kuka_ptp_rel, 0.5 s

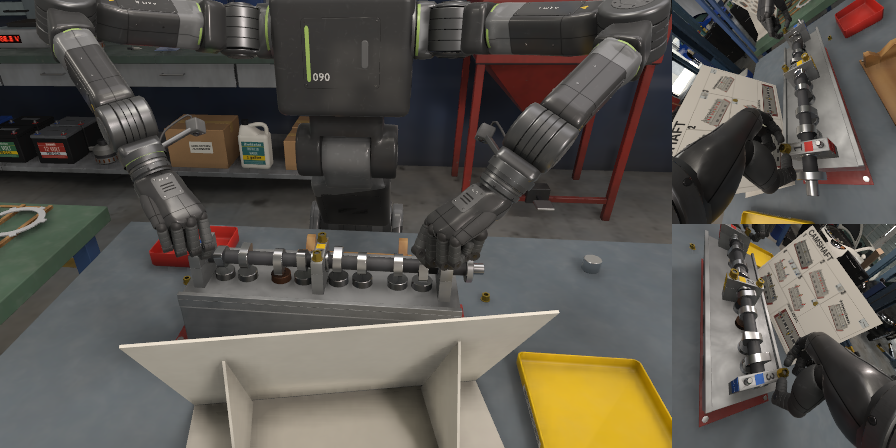R joints 110 51 -129 104 103 -28 -8, 476 -189 160, 0 0 -100, 62 78 0, 9, tips 18 30 106, 18 65 108, 6 43 74, -10 40 66, -22 39 59. L joints 102 54 -118 97 120 -41 -42, 473 205 160, -1 0 -100, -37 93 1, 10, tips 18 -29 107, 18 -65 108, 6 -44 74, -10 -41 66, -21 -39 60. Torso joints 342. Base. Camera 1079 128 582, -86 -13 -50, -13 99 -2

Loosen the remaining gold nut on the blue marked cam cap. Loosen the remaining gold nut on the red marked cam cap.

R: PTP_REL {A1 -7.64, A2 1.52, A3 11.32, A4 9.82, A5 -44.06, A6 -20.91, A7 65.83}
R: GRIP(8.7)
L: PTP_REL {A1 -7.03, A2 -7.73, A3 9.06, A4 -15.20, A5 10.41, A6 -24.11, A7 -35.52}
L: GRIP(9.4)
